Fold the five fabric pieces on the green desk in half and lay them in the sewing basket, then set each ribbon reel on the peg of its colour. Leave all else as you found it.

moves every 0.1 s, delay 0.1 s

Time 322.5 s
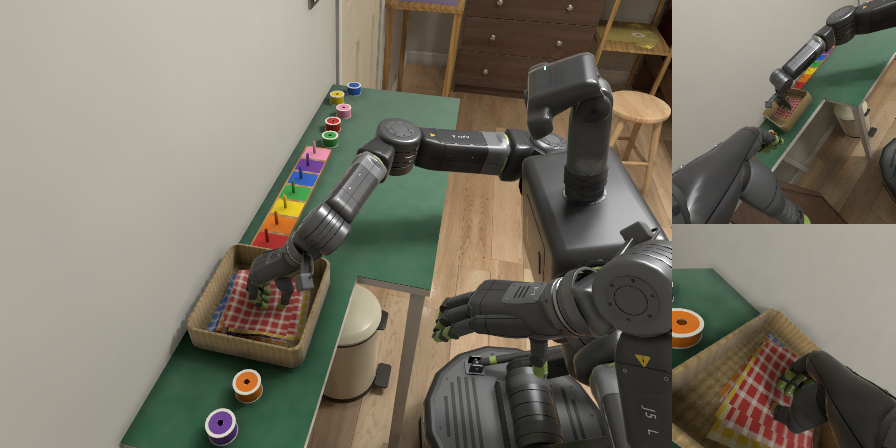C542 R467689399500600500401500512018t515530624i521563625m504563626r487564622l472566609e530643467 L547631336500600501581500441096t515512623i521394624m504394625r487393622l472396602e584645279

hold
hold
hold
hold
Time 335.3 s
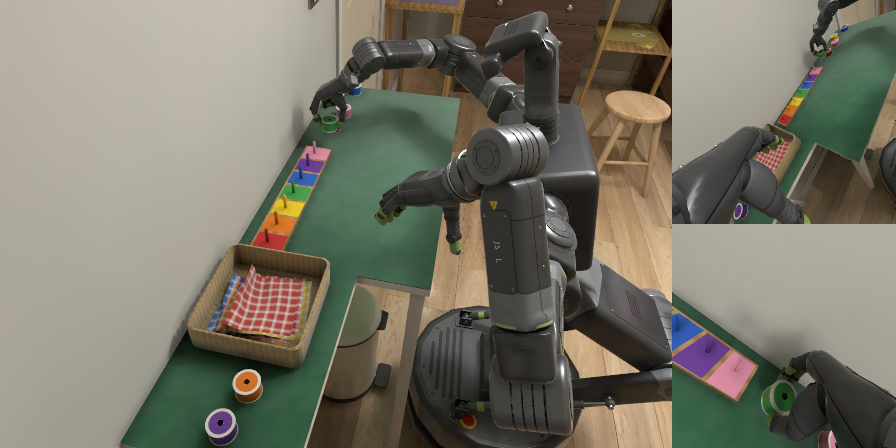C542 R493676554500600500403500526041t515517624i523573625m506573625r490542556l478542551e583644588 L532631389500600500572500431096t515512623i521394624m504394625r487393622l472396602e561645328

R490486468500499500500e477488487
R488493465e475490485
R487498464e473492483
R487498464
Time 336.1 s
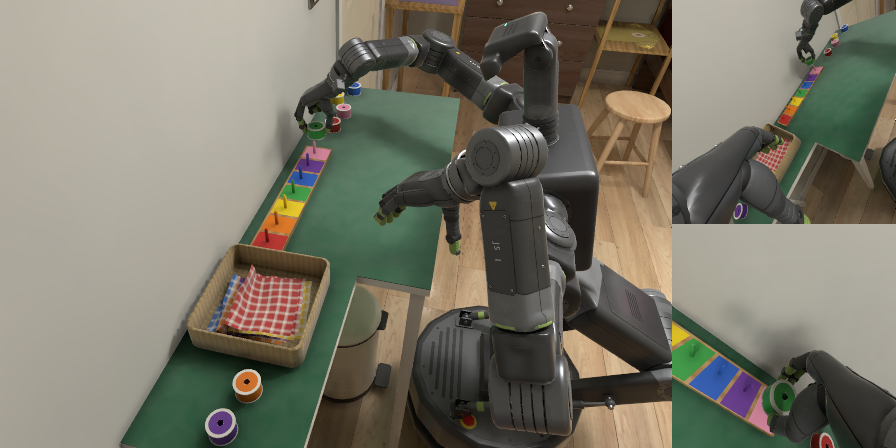C542 R483669528500600500403500525041t515517624i523573625m506573625r490543556l478542551e564637576 L532631389500600500572500431096t515512623i521394624m504394625r487393622l472396602e561645328

R488498464e476493475
R488498464e477491473
R487498464
R488498464
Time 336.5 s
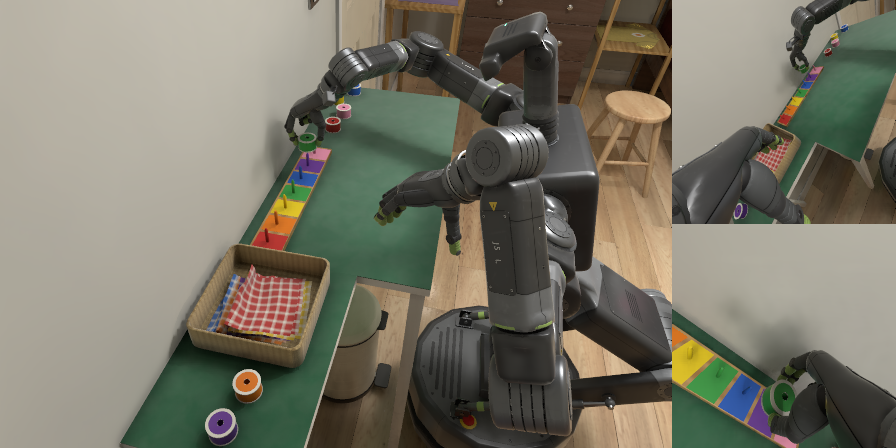C542 R477669512500600500403500525041t514517624i524573625m507573625r490543556l478542551e552633563 L532631388500600500572500431096t515512623i521394624m504394625r487393622l472396602e561645328

R488499464t501512499
R488499465
R489503469
R492508474
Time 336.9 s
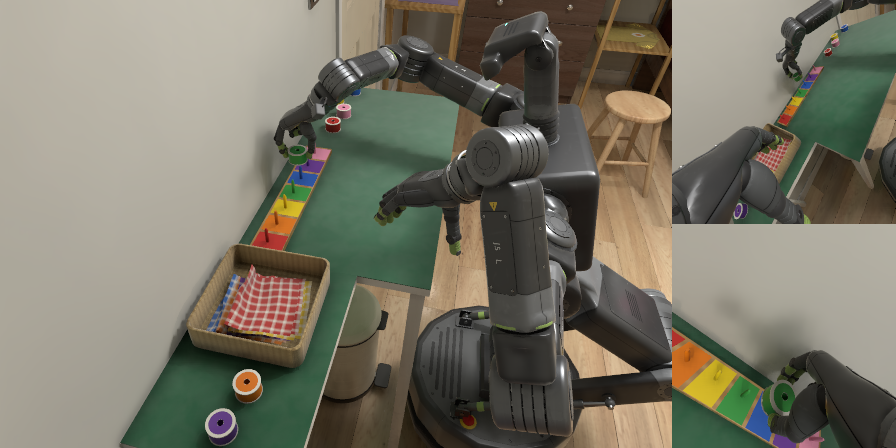C542 R472669497500600500403500525041t514517624i524573625m507573625r490543556l478542551e545633552 L532631388500600500572500431096t515512623i521394624m504394625r487393622l472396602e561645328

R496513485
R499514494e496504495
R501509501
Rt502512498m499493498
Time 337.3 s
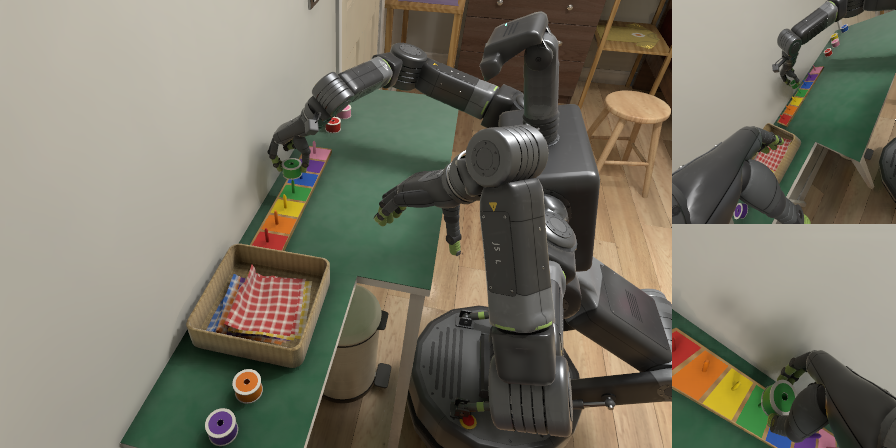C542 R470674492500600500403500525041t514517624i524573625m507573625r490543556l478542551e542635549 L532631389500600500572500431096t515512623i521394624m504394625r487393622l472396602e561645328

R501498501
hold
hold
R501501501
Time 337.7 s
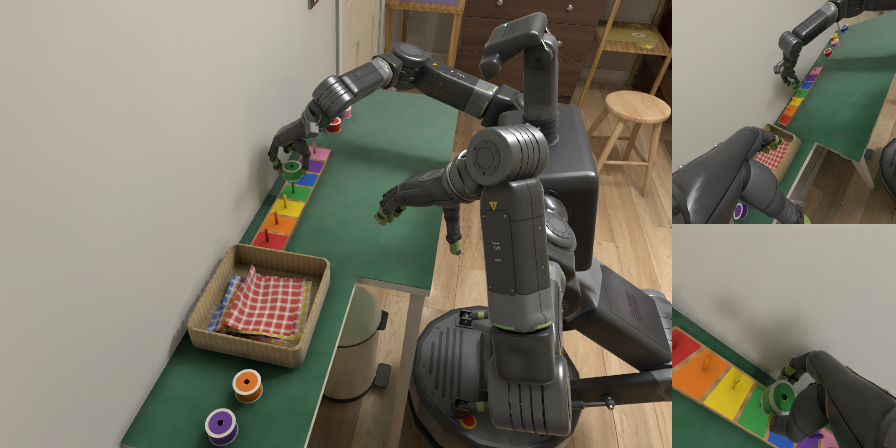C542 R470674492500600500403500525041t515517624i523573625m506573625r490543556l478542551e543635549 L532631388500600501572500431096t515512623i521394624m504394625r487393622l472396602e561645328

R500502502
R500504502
R501505502
R501507501
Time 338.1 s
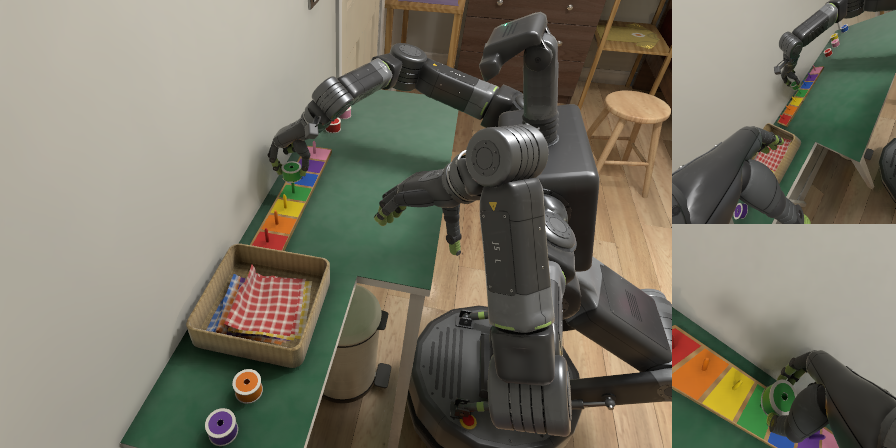C542 R470676492500600500403500525041t515517624i523573625m506573625r490543556l478542551e542636549 L532631389500600501572500431096t515512623i521394624m504394625r487393622l472396602e561645328

R501508500
R501510500
R502511500
R501512501
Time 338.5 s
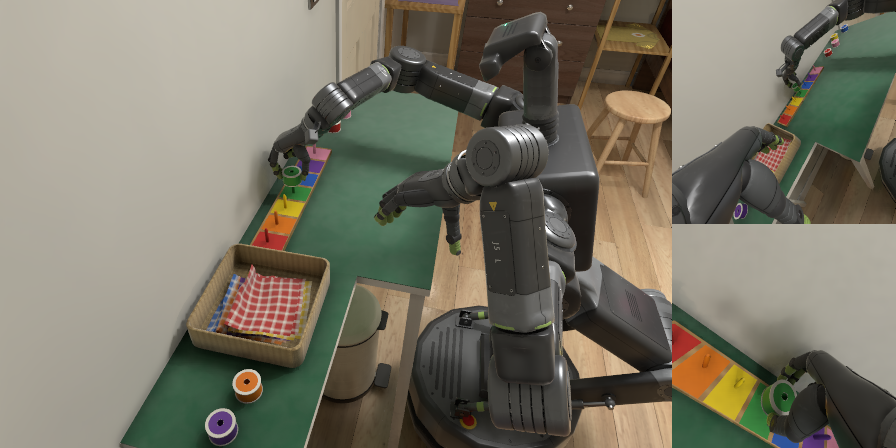C542 R470679492500600500403500525041t515517624i523573625m506573625r490543556l478542551e542637550 L532631389500600501572500431096t515512623i521394624m504394625r487393622l472396602e561645328

R501512501
R501512501
R502511501
R501508501
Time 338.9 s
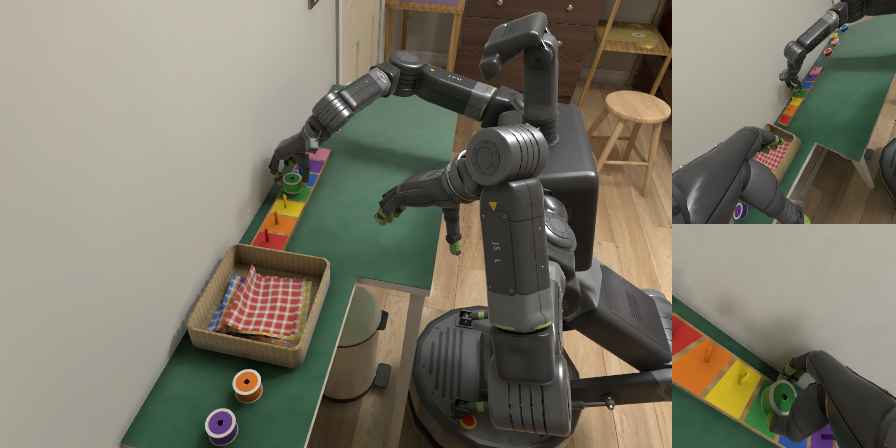C542 R470685492500600500403500525041t515517624i523573625m506573625r490543556l478542551e542641550 L532631389500600501572500431096t515512623i521394624m504394625r487393622l472396602e561645328

R501505500
hold
hold
R501499501
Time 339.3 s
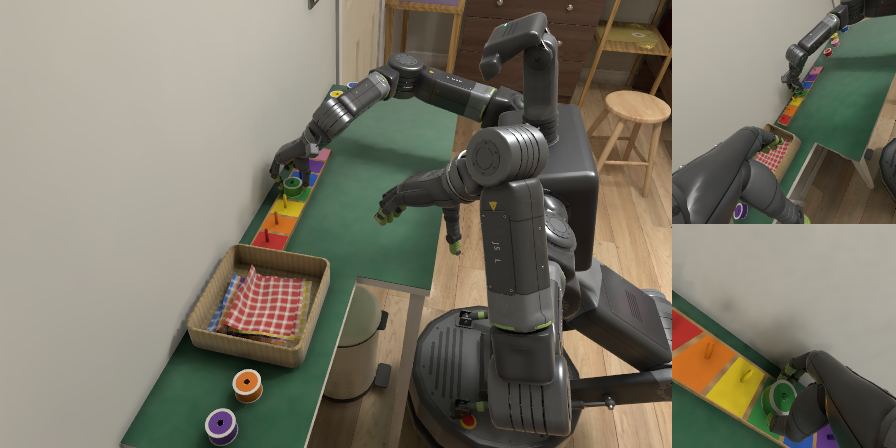C542 R470687492500600500403500525041t515517624i523573625m506573625r490543556l478542551e542642550 L532631388500600501572500431096t515512623i521394624m504394625r487393622l472396602e561645328

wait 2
Rt499512498
Rt500509499i500496499m500495499
Rt500503500i500499500m500498500
Rt501500500i500501500m500501500
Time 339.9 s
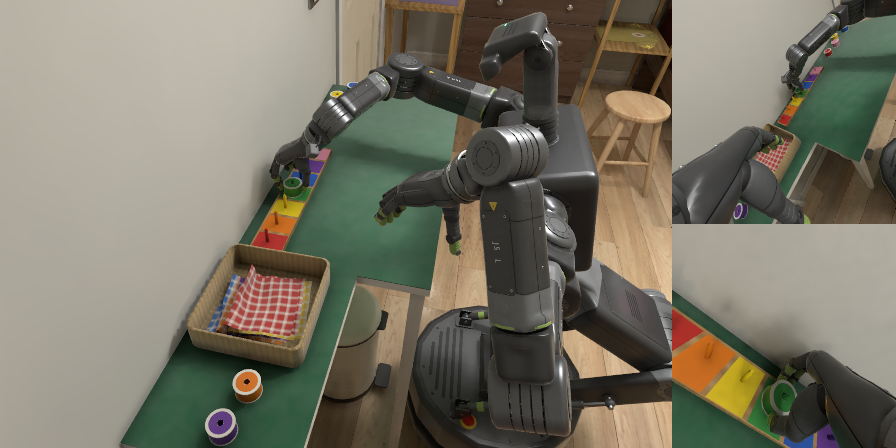C542 R470687492500600500403500525042t515516624i524573625m506573625r490543556l478542551e542642550 L532631389500600501572500431096t515512623i521394624m504394625r487393622l472396602e561645328

Rt501499500i500501500m500501500
Rt500498500i500502500m500502500
Rt500498500i500502500m500502500
Rt500495500i500507500m500506500r500499501l500499501
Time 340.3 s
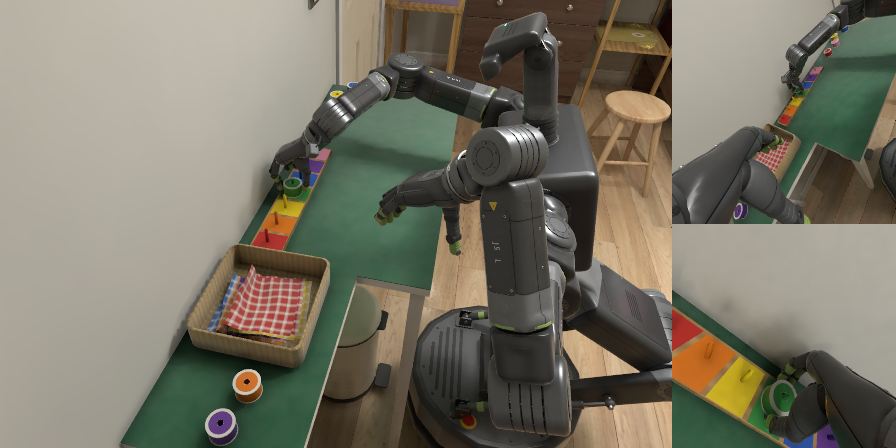C542 R470687492500600500403500525046t515514625i524575625m506575625r490543556l478542551e542642550 L532631389500600501572500431096t515512623i521394624m504394625r487393622l472396602e561645328

Rt500494500i500509500m500509500r500500503
Rt500496500m500507500r500499504l501498505
Rr500497504l501499504
Rr500498505
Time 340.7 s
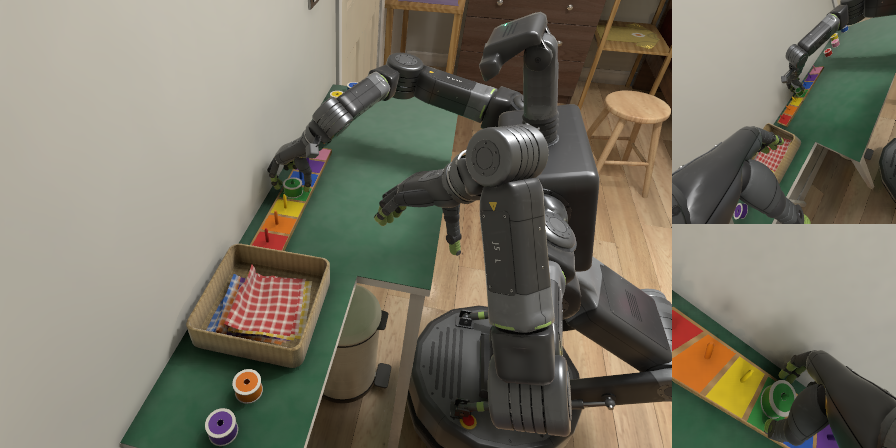C542 R470687492500600500403500525060t515509625i524584625m506584625r490541560l478539555e542642550 L532631389500600501572500431096t515512623i521394624m504394625r487393622l472396602e561645328

Rr500500504l500500502
Rr500501503
Rr500500502l500500502
Rr500500502
Rl500500502
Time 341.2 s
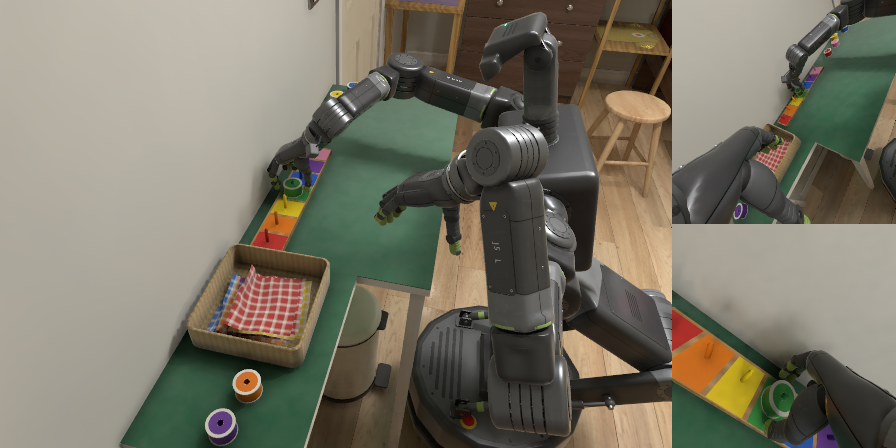C542 R470687492500600500403500525060t515509625i524584625m506584625r490541565l478540558e542642550 L532631389500600501572500431096t515512623i521394624m504394625r487393622l472396602e561645328

R502495501i500501500m500501500r500500501
R502487501l501500501
R502477501i500501500e501486497
R502469501
R505467509
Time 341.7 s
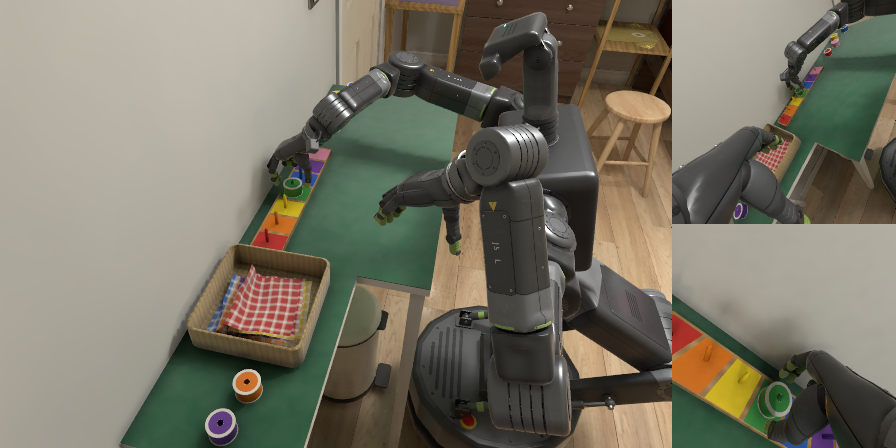C542 R470681492500600500403500525061t515509625i524585625m506585625r490541566l479540559e542637550 L532631389500600501572500431096t515512623i521394624m504394625r487393622l472396602e561645328

R509472521500501500500
R511481534500502500500
R513491541500502500500
R514497544500502500500e522500531
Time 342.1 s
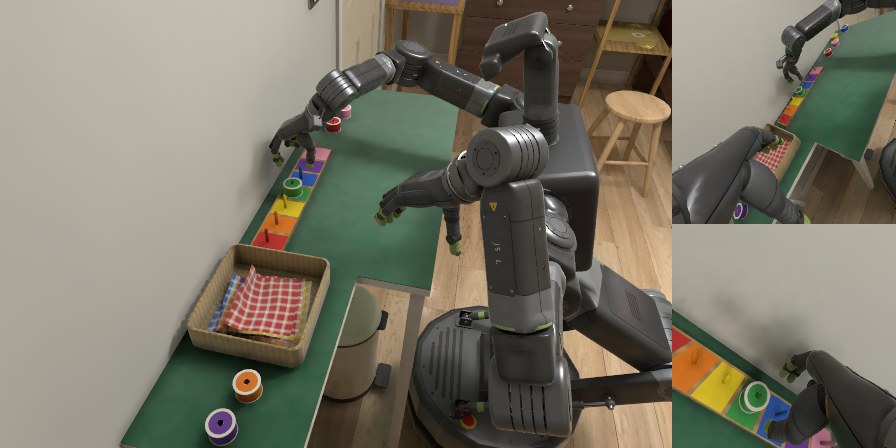C542 R473672501500600500404500527061t515509625i524585625m506585625r490541566l479540559e548635558 L532631389500600501572500431096t515512623i521394624m504394625r487393622l472396602e561645328

R514500544
R514500544500501500500
R514501543500502500500
R514501544
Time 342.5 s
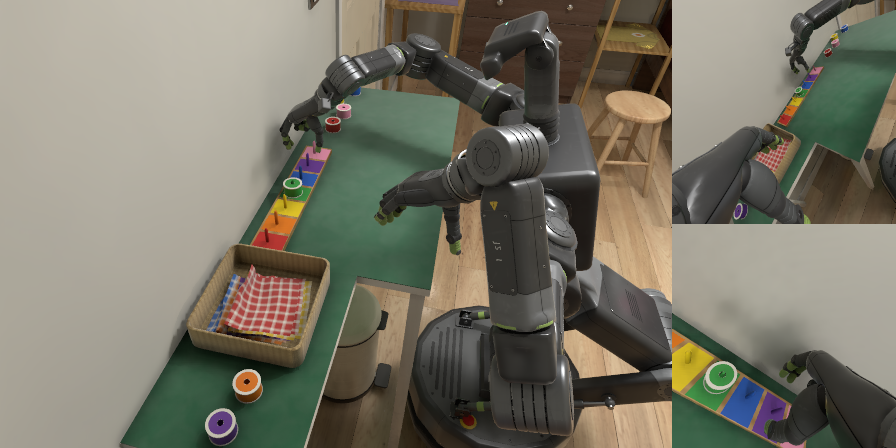C542 R478672518500600500404500528061t515509625i524585625m506585625r490541566l479540559e557637570 L532631389500600501572500431096t515512623i521394624m504394625r487393622l472396602e561645328

R514501544500502500500
R514501544e527505523
R514501544500502499500e528502521
R514501544
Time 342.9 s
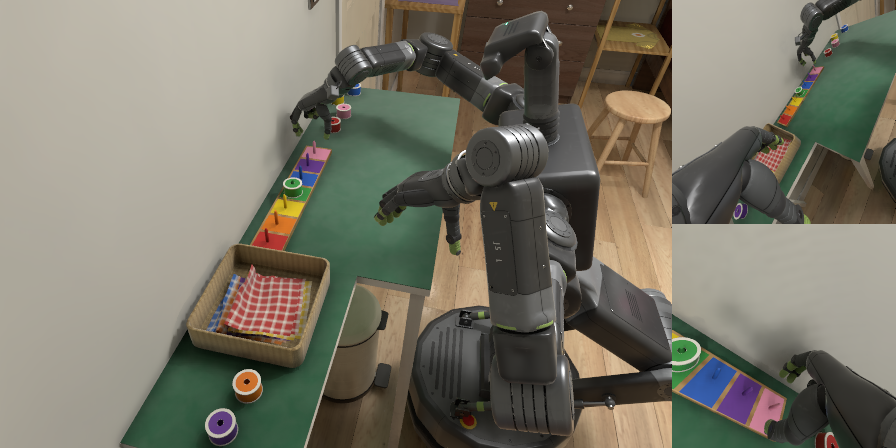C542 R483673535500600500405500531061t515509625i524585625m506585625r490541566l479540559e568639580 L532631389500600501572500431096t515512623i521394624m504394625r487393622l472396602e561645328

R514500543500502500500
R514500543
R514500543500502500500
R513501544500502500500
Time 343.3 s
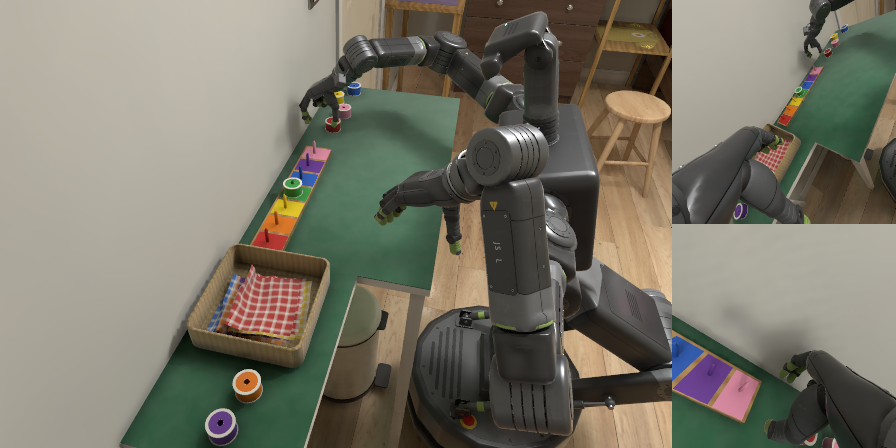C542 R488673552500600500405500533061t515509625i524585625m506585625r490541566l479540559e579642587 L532631389500600501572500431096t515512623i521394624m504394625r487393622l472396602e561645328

R513501544500502500500
R513505541500502500500e525505510
R513512538e524506509
R510521529e519508507
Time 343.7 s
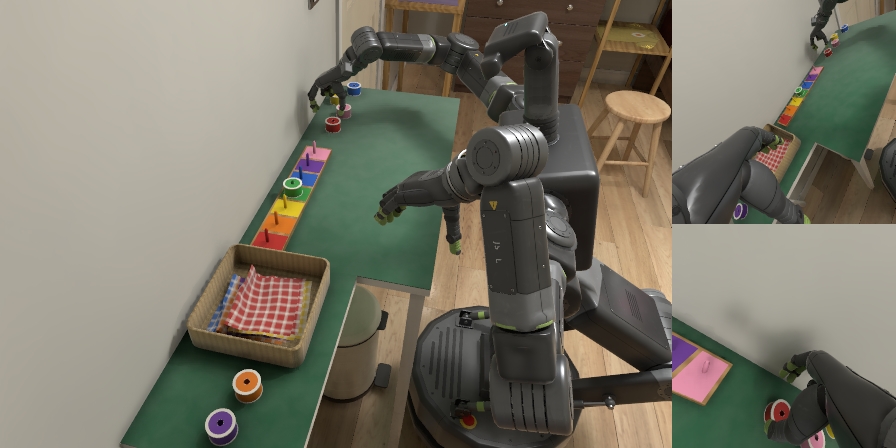C542 R493675569500600500406500535061t515509625i524585625m506585625r490541566l479540559e589644591 L532631389500600501572500431096t515512623i521394624m504394625r487393622l472396602e561645328

R506530517
R502530506
R501526501
R501517499
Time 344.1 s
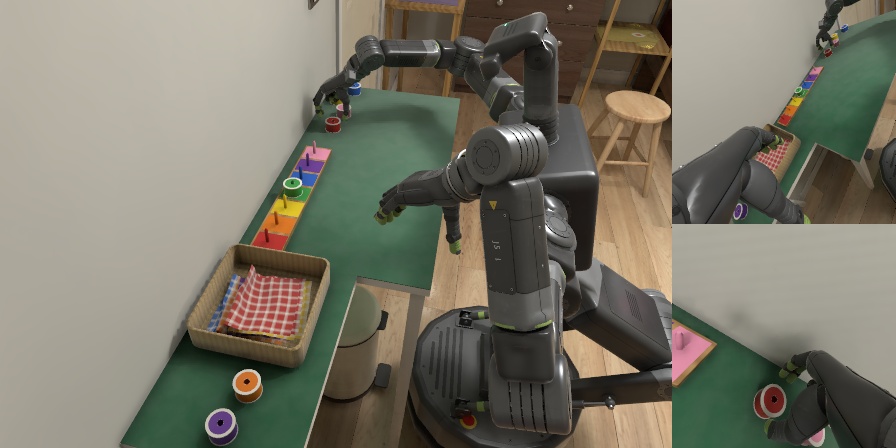C542 R495685576500600500406500535061t515509625i524585625m506585625r490541566l479540559e592647592 L532631389500600500572500431096t515512623i521394624m504394625r487393622l472396602e561645328

R501510499
R501505500
R501501500
hold
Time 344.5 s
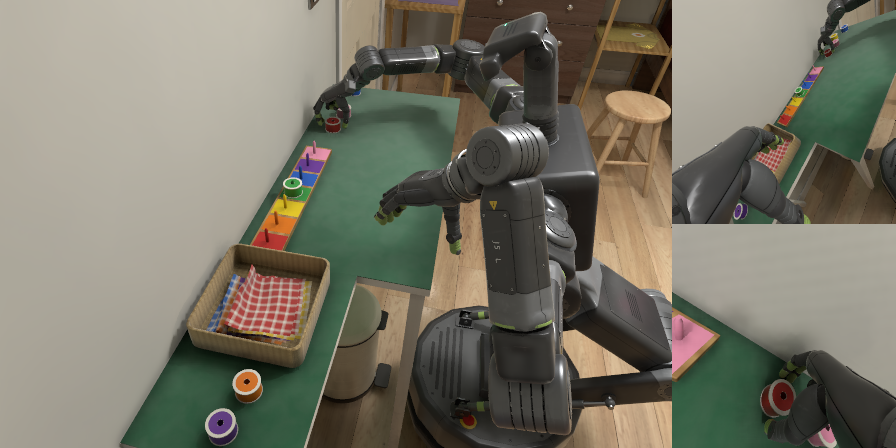C542 R495691576500600500406500535061t515509625i524585625m506585625r490541566l479540559e593649592 L532631389500600500572500431096t515512623i521394624m504394625r487393622l472396602e561645328

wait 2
Rt500502500i500497500m500497500
Rt500505500i500495500m500495500
Ri500495500m500495500
Rt500504500i500495500m500495500
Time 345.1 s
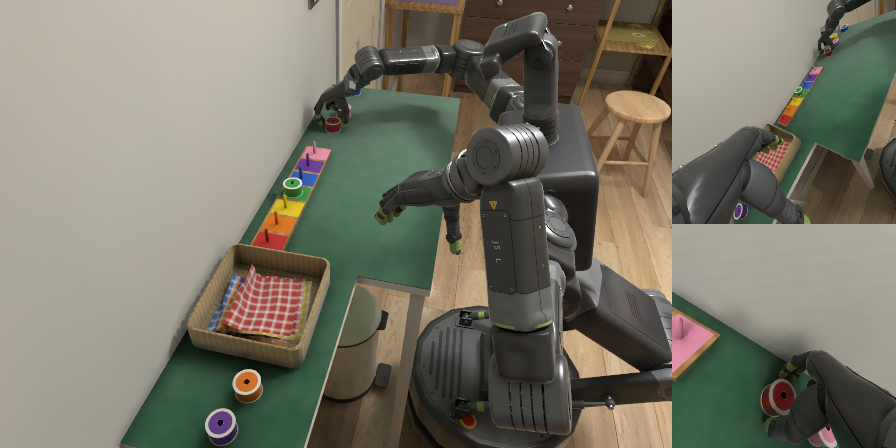C542 R495691575500600500406500535055t515512625i524581625m506581625r490541566l479540559e593649592 L532631389500600500572500431096t515512623i521394624m504394625r487393622l472396602e561645328

Rt500504500i500495500m500495500
Rt500504500i500495500m500495500
Rt500504500i500495500m500495500
Rt500504500i500495500m500495500
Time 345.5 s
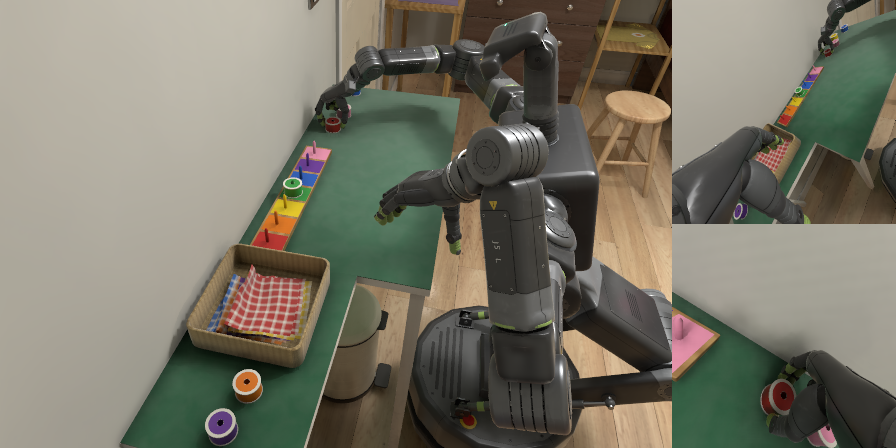C542 R495691575500600500406500535044t515516625i524575625m506575626r490541566l479540559e593649592 L532631389500600500572500431096t515512623i521394624m504394625r487393622l472396602e561645328

Rt500499500i499500500m500495500
Rt500504499i500499499m500499499
Rt500509499i500497500m500498499r500500498l500500499
Rt501514498i500494499m500496498r500500497l500500497
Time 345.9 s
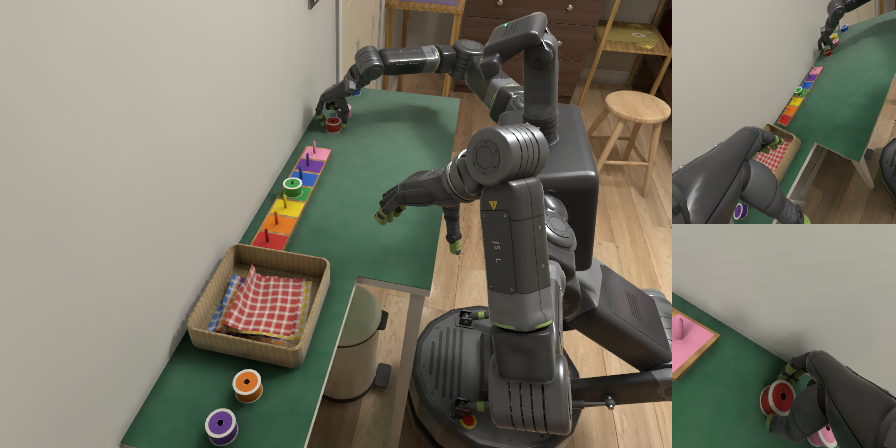C542 R495691575500600500406500535042t515517624i524574625m506573625r490541566l479540559e593649592 L532631389500600500572500431096t515512623i521394624m504394625r487393622l472396602e561645328

hold
Ri499493498m500493498r500500497l501500498
Rt501512498i499493499r500500497l501501498
Rl501501498
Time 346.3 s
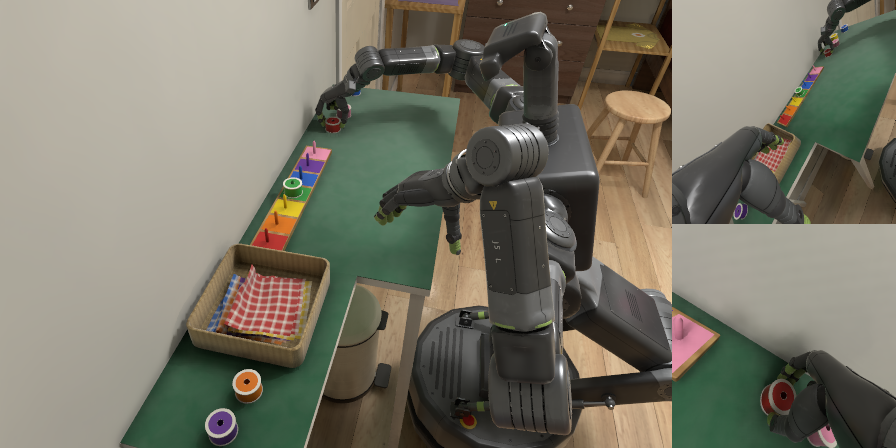C542 R495691575500600500406500535041t515517624i524574625m506573625r490541562l479540556e593649592 L532631389500600500572500431096t515512623i521394624m504394625r487393622l472396602e561645328

Rm500494499r500500497l500500498
Rl500500498
R501494500r500501497l500500498
R501487500
R500476500
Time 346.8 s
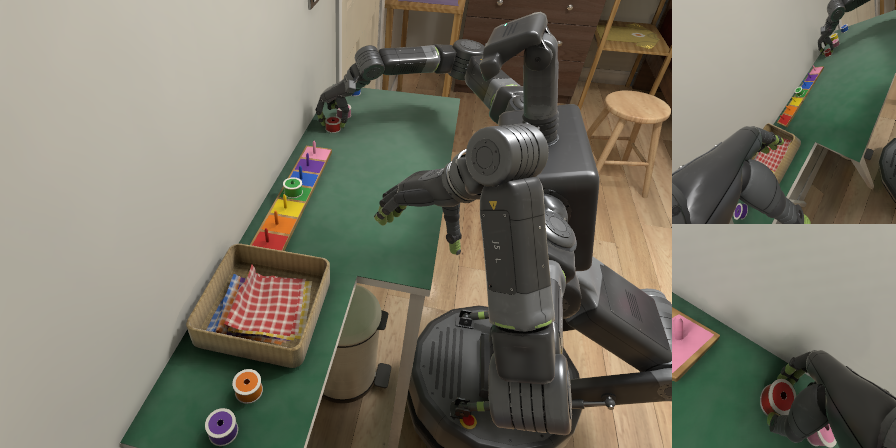C542 R495689576500600500407500536041t515517624i524574625m506573625r491541558l479540552e593649592 L532631389500600500572500431096t515512623i521394624m504394625r487393622l472396602e561645328

R501468500r499501498l500501499
R500462496
R498458490e489483495
R495465479
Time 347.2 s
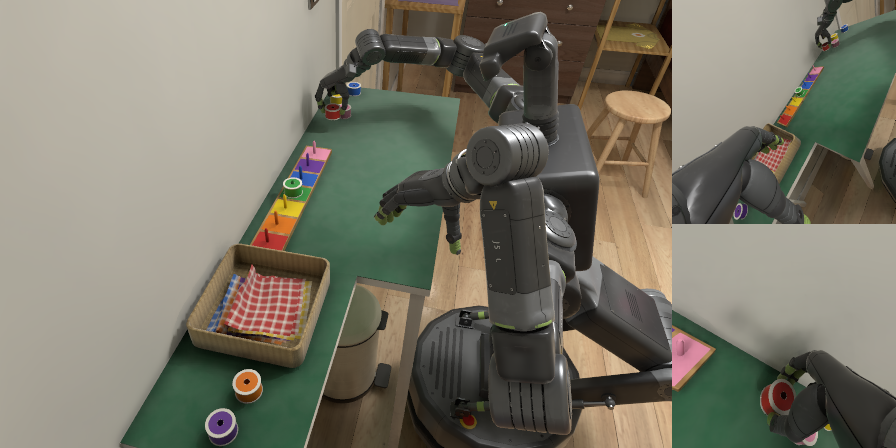C542 R495675574500600500406500535041t515517624i524574625m506573625r490542556l478541551e590645591 L532631389500600500572500431096t515512623i521394624m504394625r487393622l472396602e561645328

R491478467500498500500
R489491458500497500500
R487496455500497500500
R488498454500497500500e474491487
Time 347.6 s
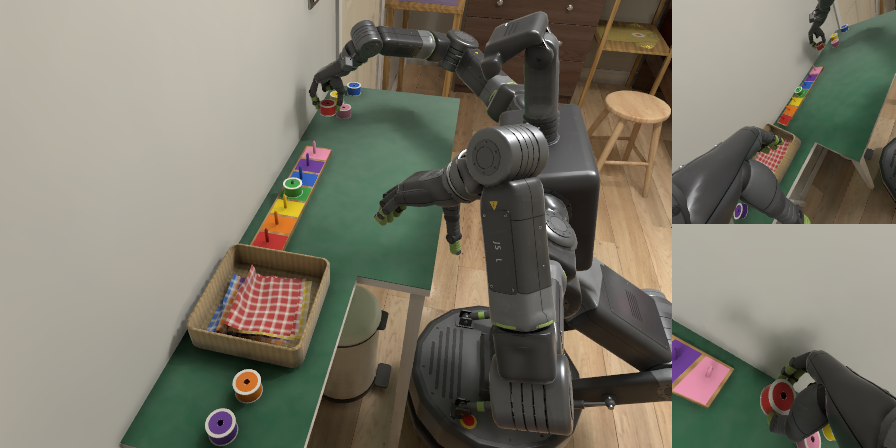C542 R490670559500600500405500533041t515517624i524574625m506573625r490542556l478541551e582641587 L532631389500600500572500431096t515512623i521394624m504394625r487393622l472396602e561645328

R488499454500497500500
R488498455500497500500
R488499454500497500500
R488499455500497500500
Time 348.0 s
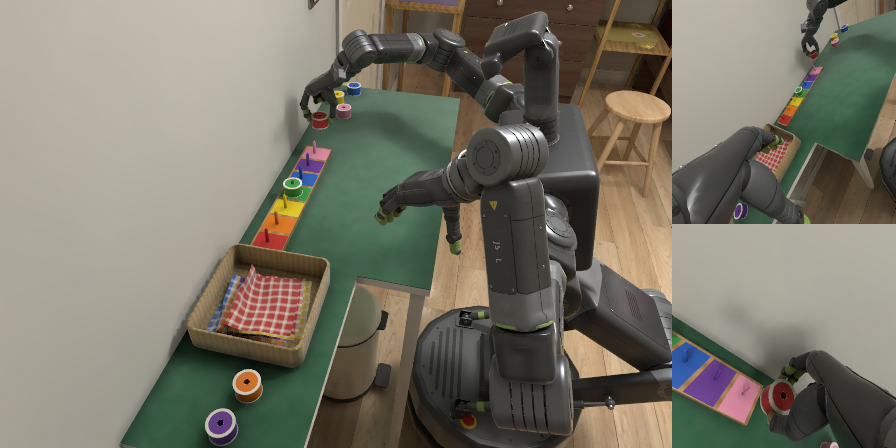C542 R485669541500600500404500529041t515517624i524574625m506573625r490542556l478541551e571638581 L532631389500600500572500431096t515512623i521394624m504394625r487393622l472396602e561645328

R488499455500497501500e474493480
R488498455500497501500
R488498455
R488498455500497500500
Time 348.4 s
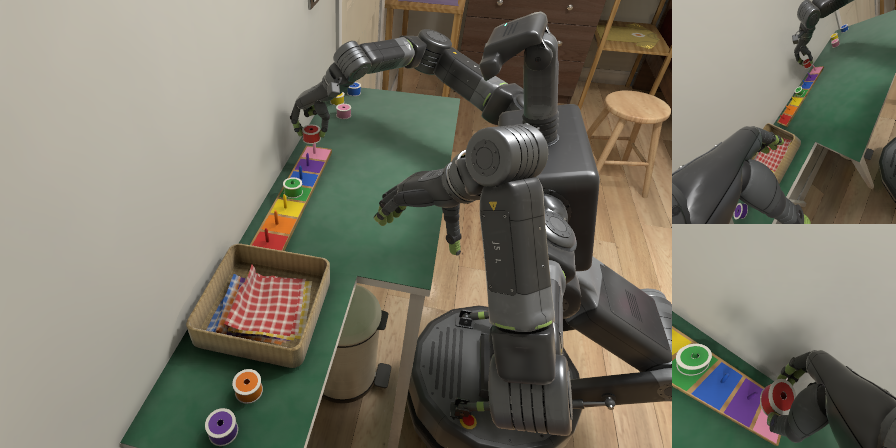C542 R480669523500600500403500525041t515517624i524574625m506573625r490542556l478541551e560635572 L532631389500600500572500431096t515512623i521394624m504394625r487393622l472396602e561645328

R488499455499497500500
R488499455499497500500e475493469
R489499456500497500500
R488497455500497501500
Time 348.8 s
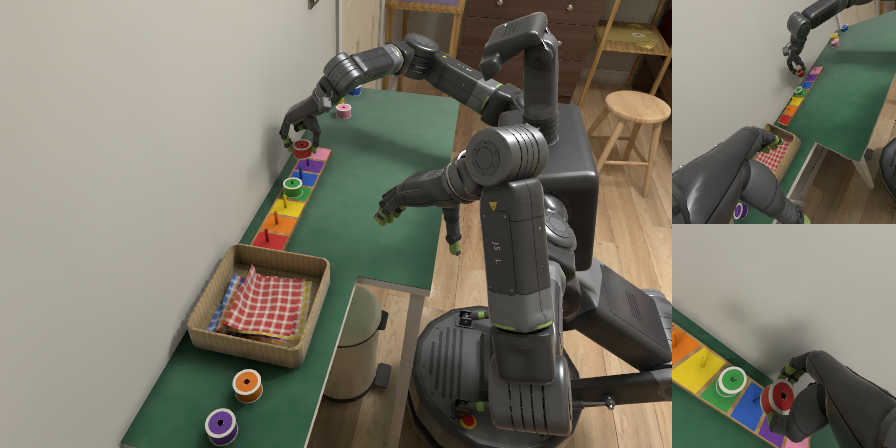C542 R475669504501600500402500521041t515517624i524574625m506573625r490542556l478541551e550633560 L532631389500600500572500431096t515512623i521394624m504394625r487393622l472396602e561645328

R488498455500497501500
R488498455500497501500
R489499456500497500500
R489499456499497500500e484496461
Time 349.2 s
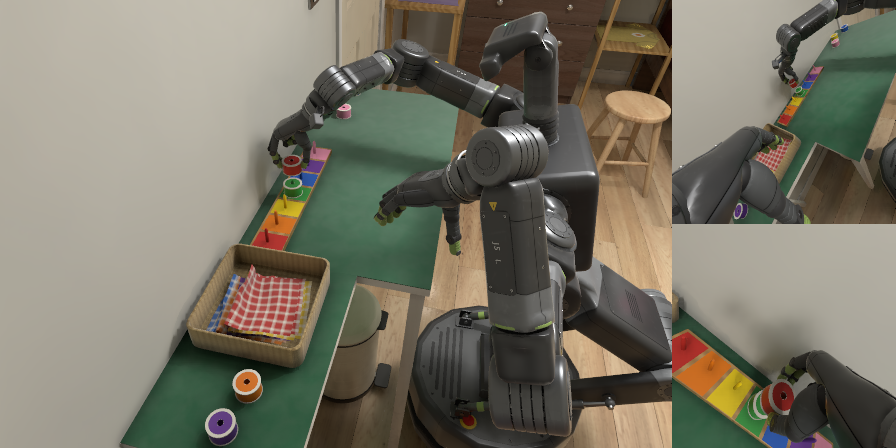C542 R470669486500600500401500517041t515517624i524574625m506573625r490542556l478541551e541633546 L532631388500600500572500431096t515512623i521394624m504394625r487393622l472396602e561645328

R488499455
R488498455500497501500
R488498455500497501500
R488498455500497501500t502512498i499493499r500501499
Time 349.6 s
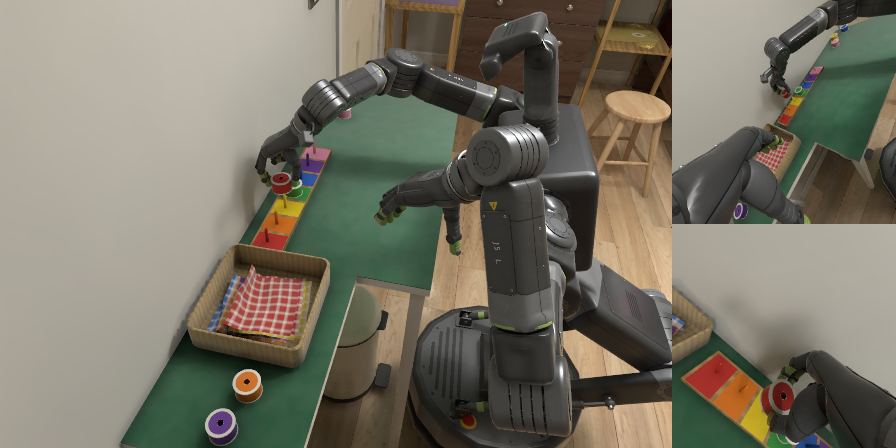C542 R465669468500600500401500513041t515517624i524574625m506573625r490542556l478541551e536632529 L532631388500600500572500431096t515512623i521394624m504394625r487393622l472396602e561645328

R488498456500497501500
R489500457500497501500
R490504462499498501500e499502456
R494509472
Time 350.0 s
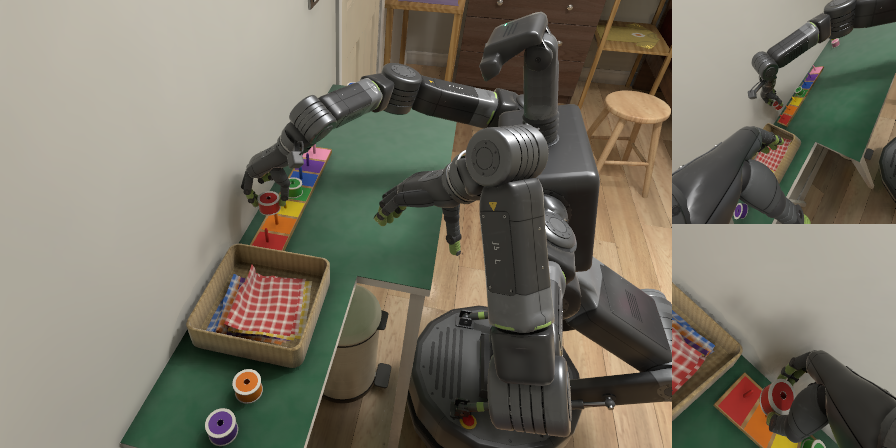C542 R460669453500600500400500510041t516517624i524574625m506572625r490543556l478541551e534633514 L532631388500600500572500431096t515512623i521394624m504394625r487393622l472396602e561645328

R497514486500499501500
R500514497
hold
R501500501
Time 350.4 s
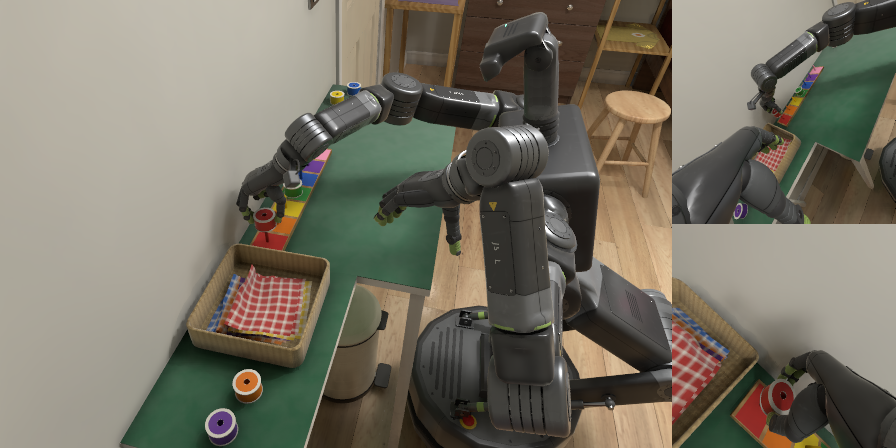C542 R459675447500600500400500509041t516517624i524574625m506572625r490543556l478541551e534635506 L532631389500600500572500431096t515512623i521394624m504394625r487393622l472396602e560645328

hold
hold
R501500502
R501502503
